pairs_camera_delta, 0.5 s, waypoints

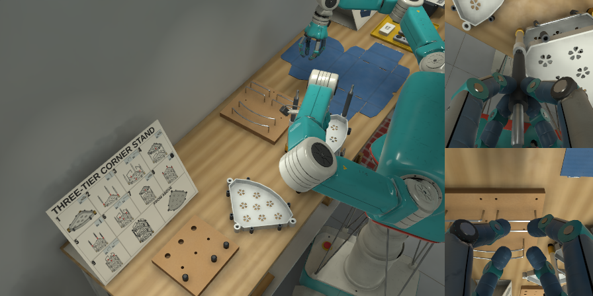R 324 -349 1668, -18 79 58, 17 61 -78, 26, tips 0 -20 123, 20 0 123, 0 19 123, -20 0 123. L 259 -25 1306, 1 64 76, -60 -61 52, 11, tips 0 12 123, 12 0 123, 0 -12 123, -12 0 122. Camera 1268, 0 -63 -77

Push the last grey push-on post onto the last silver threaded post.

R: position x=+0 y=+0 z=+0 thumb thumb_x=+0 thumb_y=+0 thumb_z=+0 index index_x=+0 index_y=+0 index_z=+0 middle middle_x=+0 middle_y=+0 middle_z=+0 ring ring_x=+0 ring_y=+0 ring_z=+0 | L: position x=+0 y=+4 z=+4 rotation rx=+0.1 ry=+0.0 rz=+0.0 grip=-11 thumb thumb_x=+0 thumb_y=-10 thumb_z=-5 index index_x=-13 index_y=+2 index_z=-8 middle middle_x=+0 middle_y=+14 middle_z=-8 ring ring_x=+12 ring_y=+2 ring_z=-6
